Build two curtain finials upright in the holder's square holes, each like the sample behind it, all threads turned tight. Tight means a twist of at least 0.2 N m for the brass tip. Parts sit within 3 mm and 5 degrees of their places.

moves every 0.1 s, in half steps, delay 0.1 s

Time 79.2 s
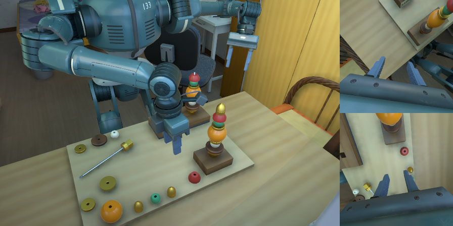C538 R502624361507600505552501414039e427559381 L566612462482591462409500541060e568579556

R501570442493490507500
R504558467494492506500
R506536487
R505514496497498501500
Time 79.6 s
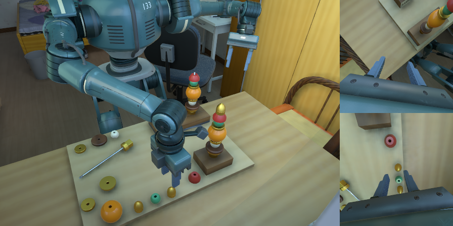C538 R501638348500600501558501418039e437568384 L566612462482591462409500541060e568579556

hold
hold
R500500500
hold
hold
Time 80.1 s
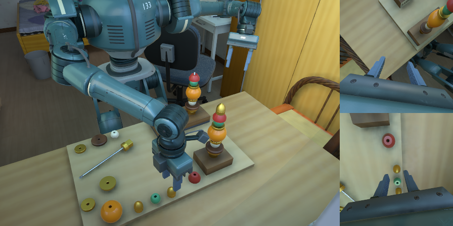C538 R502640348500600500559500419039e438569384 L566612462482591462409500541060e568579556

hold
R500512500
R501528498
R501544498
R500552500
